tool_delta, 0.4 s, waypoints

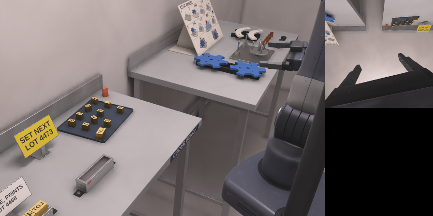R 381 430 1122, -86 17 48, -42 28 -86, 110. Base. Camera 740, 2 51 86, 100 -4 0

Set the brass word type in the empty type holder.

R500500497 B510504500
